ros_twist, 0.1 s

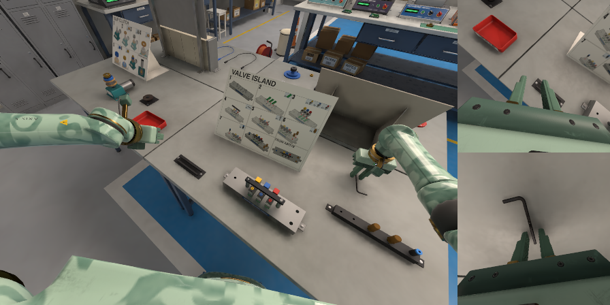R 558 -439 12, -1 0 -100, 24 97 0, 20. L 502 320 176, 64 1 -77, 0 -100 0, 30. Base. Camera 136 11 600, 61 9 -78, 15 -99 0

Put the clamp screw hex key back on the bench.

right_twist: {linear: {x: -0.005, y: -0.008, z: 0.020}, angular: {x: 0.01, y: -0.08, z: 0.09}}
right_gripper: {position: 0.020}
left_twist: {linear: {x: 0.000, y: 0.000, z: 0.000}, angular: {x: 0.00, y: 0.00, z: 0.00}}
left_gripper: {position: 0.030}
cmd_vel: {linear: {x: 0.000, y: 0.000}, angular: {z: 0.00}}
